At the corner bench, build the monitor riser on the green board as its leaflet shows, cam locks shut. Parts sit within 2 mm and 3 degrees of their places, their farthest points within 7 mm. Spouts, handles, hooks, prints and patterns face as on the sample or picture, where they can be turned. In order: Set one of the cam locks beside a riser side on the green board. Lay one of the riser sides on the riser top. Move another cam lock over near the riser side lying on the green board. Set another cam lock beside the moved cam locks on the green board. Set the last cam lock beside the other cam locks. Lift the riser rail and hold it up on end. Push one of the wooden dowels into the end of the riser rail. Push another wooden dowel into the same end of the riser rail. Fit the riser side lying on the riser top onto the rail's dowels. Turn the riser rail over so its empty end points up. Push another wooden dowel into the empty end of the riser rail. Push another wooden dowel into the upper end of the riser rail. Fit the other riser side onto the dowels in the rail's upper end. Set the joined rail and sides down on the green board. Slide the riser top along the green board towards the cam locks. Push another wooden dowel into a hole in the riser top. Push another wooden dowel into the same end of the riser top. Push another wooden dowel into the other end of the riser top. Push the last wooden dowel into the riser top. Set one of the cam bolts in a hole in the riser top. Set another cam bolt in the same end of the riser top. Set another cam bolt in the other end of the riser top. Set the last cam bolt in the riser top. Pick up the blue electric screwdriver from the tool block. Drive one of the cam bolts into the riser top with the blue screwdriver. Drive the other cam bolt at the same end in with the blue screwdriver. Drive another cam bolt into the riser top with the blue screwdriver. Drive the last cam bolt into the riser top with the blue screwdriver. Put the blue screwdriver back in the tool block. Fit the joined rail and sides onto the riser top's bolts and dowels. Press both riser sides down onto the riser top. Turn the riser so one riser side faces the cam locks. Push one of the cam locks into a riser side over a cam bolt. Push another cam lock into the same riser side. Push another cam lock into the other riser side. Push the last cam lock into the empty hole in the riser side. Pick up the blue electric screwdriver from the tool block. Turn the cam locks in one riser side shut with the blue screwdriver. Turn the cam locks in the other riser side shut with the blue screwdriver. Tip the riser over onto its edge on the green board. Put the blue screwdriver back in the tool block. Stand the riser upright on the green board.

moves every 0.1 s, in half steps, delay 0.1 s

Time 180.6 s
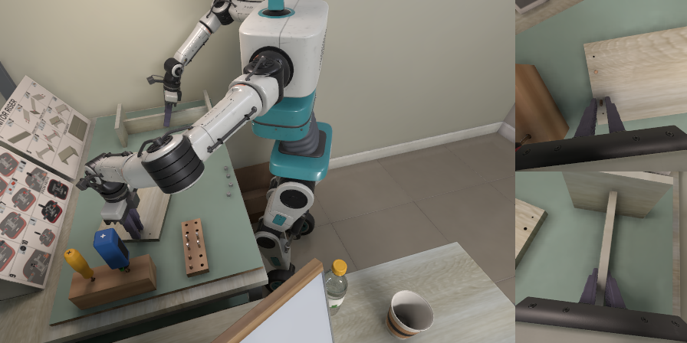C544 R386687526466594491472500596016e462582567 L401684377500600500499500600020e459585343

L500466493
L501480486
L501498481
L500516484
L499526494
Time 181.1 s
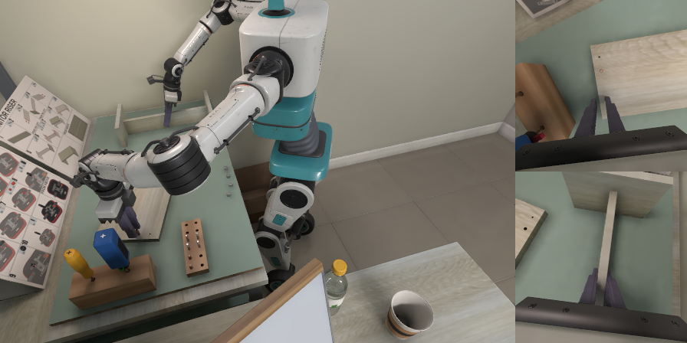C544 R386687526466594491473500596016e462582566 L401681373500600500499500600020e462584341

L499528498
L501532497
hold
L504518495499500498503
L504492495498500497503
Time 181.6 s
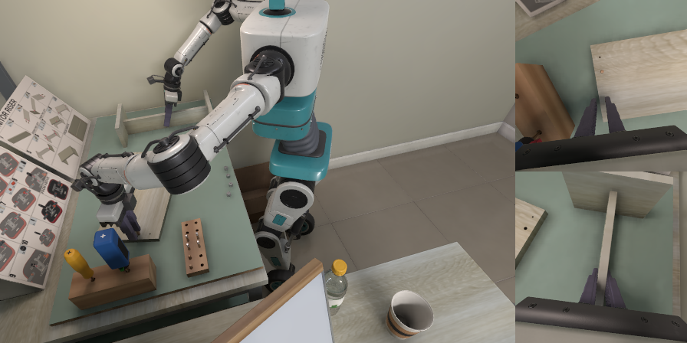C544 R387687526466594491472500596016e461583566 L400682374499600501499499600020e462584342

L508458493497500499503
L520416491498500501500
L543400482
L564428474e580506470
L579464468e592516474
